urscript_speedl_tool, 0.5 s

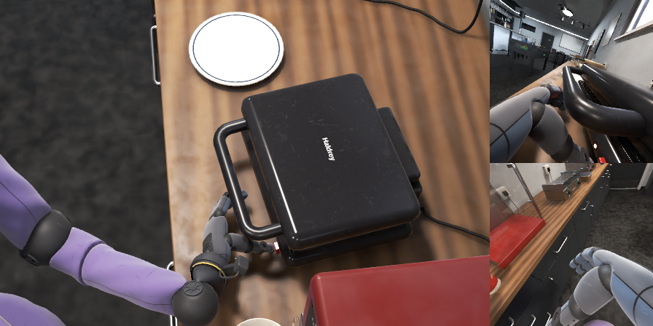R -358 945 130, 55 67 50, 26 44 -86, 83, tips 17 -11 104, 26 92 107, 7 92 107. L 27 1139 559, 74 49 46, 50 6 -86, 83, tips 14 11 104, 26 -92 107, 7 -92 107. Camera 2027, 1 86 51, 100 -1 0

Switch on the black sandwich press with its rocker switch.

speedl(in_tool([0.000, 0.000, 0.000, 0.00, 0.00, 0.00]), a=5) # right
rq_move(0) # right
set_thumb([0.000, 0.000, 0.000]) # right
set_index([0.000, 0.000, 0.000]) # right
set_middle([0.000, 0.000, 0.000]) # right
speedl(in_tool([-0.032, -0.038, -0.147, -0.33, -0.10, 0.20]), a=5) # left
rq_move(0) # left
set_thumb([-0.004, 0.001, 0.000]) # left
set_index([0.000, 0.000, 0.000]) # left
set_middle([0.000, 0.000, 0.000]) # left
